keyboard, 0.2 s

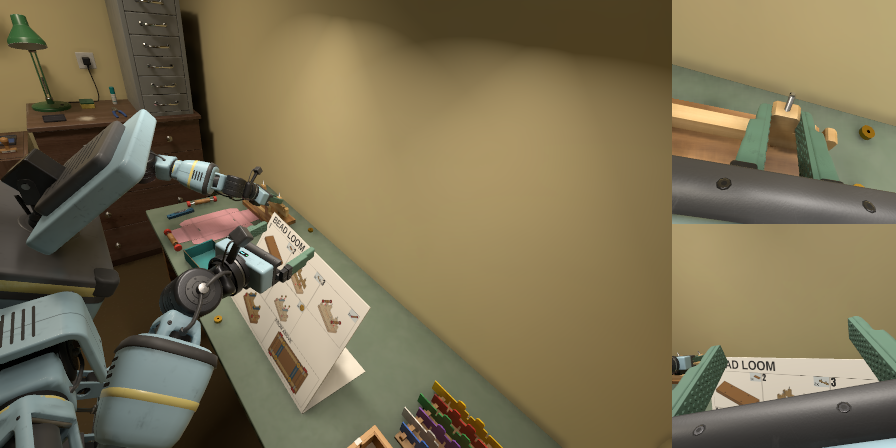R -59 387 513, 54 7 84, 84 3 -55, 110. L -167 668 1161, 65 50 57, 66 0 -75, 23. Base. Camera 770, 6 55 83, 99 -11 0

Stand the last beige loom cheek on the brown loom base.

L> d12 f2 w11 x23
